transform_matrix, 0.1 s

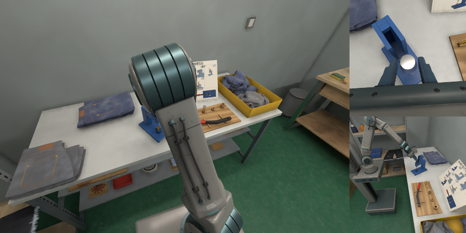R 627 27 210, 62 -3 -78, -6 -100 0, 39. Base. Head -18 43. Camera 3 124 746, 69 -22 -69, -31 -95 0
matrix: 0.783 -0.056 0.619 0.627 -0.046 -0.998 -0.032 0.027 0.620 -0.004 -0.785 0.210; gripper: 0.039
base: 0.000 0.000 0.000
head: -0.313 0.756

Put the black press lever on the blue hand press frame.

matrix: 0.786 -0.095 0.610 0.617 -0.079 -0.995 -0.054 0.024 0.613 -0.006 -0.790 0.233
